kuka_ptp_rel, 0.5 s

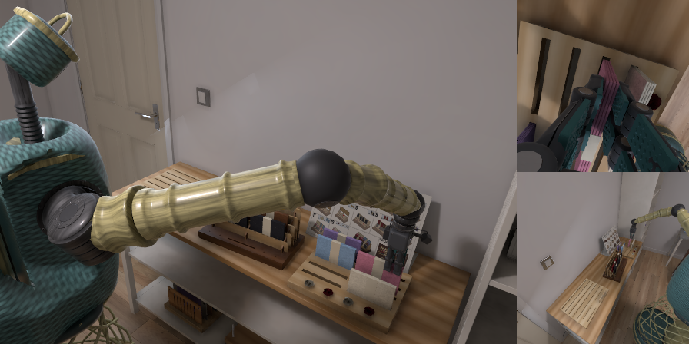R joints 120 45 24 72 -52 -60 -101, 841 -581 934, 0 0 -100, -97 -25 0, 12. Torso joints 682. Base. Camera -136 -992 1744, 61 65 -45, 74 -67 3

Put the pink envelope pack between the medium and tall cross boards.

PTP_REL {A1 0.32, A2 0.02, A3 -0.07, A4 0.03, A5 0.04, A6 -0.23, A7 -0.04}
GRIP(0.1)
